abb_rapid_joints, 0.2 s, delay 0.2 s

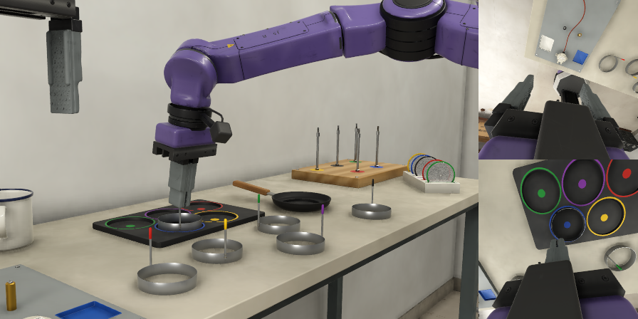R joints 108 3 55 55 95 81 -155, 650 -44 67, 17 -1 -99, -7 -100 0, 2. L joints 157 51 32 98 -21 -107 67, 480 338 234, 0 0 -100, 12 -99 0, 94. Torso joints 654. Camera 55 592 250, 59 -79 -14, -80 -60 1
T_ROB_R: MoveAbsJ [107.8,3.1,54.8,54.6,94.7,80.8,-155.4], vmax, fine, tool0;
T_ROB_R: g_MoveTo 2.3;
T_ROB_L: MoveAbsJ [157.0,51.1,31.7,98.1,-20.6,-106.8,66.6], vmax, fine, tool0;
T_ROB_L: g_MoveTo 94.0;
Set_torso [654.3];

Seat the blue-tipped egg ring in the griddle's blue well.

T_ROB_R: MoveAbsJ [107.4,3.0,54.8,54.5,94.6,80.4,-155.1], vmax, fine, tool0;
T_ROB_R: g_MoveTo 0.0;
